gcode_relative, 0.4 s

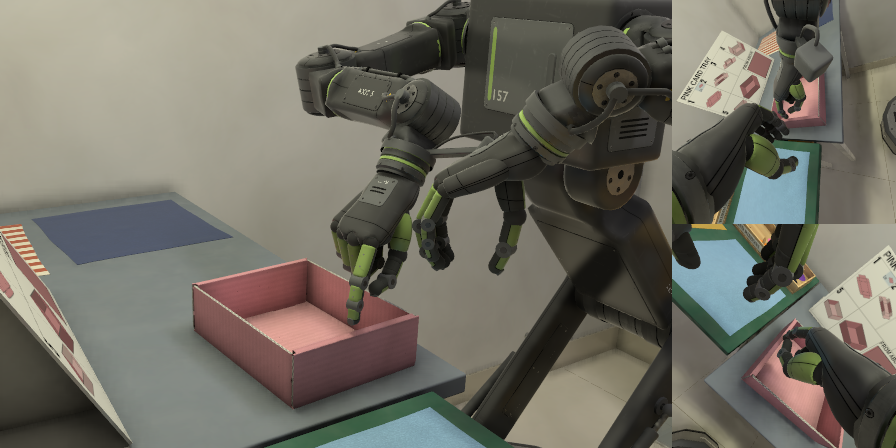R 482 170 89, -6 -1 -100, 96 27 -6, 0, tips 33 78 95, 28 110 121, 5 41 64, -10 37 58, -22 37 55. L 462 293 173, 0 -1 -100, -55 84 0, 37, tips 15 -21 125, 21 -73 125, 4 -72 125, -13 -73 121, -28 -75 109. Base. Camera 981 828 438, -53 -79 -31, -84 54 3

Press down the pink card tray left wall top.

T1 G91 G1 X-0.1 Y-0.9 Z-4.8 A0.0 B0.0 C0.0 S0.2
T2 G91 G1 X0.0 Y0.0 Z0.0 A0.0 B0.0 C0.0 S36.7
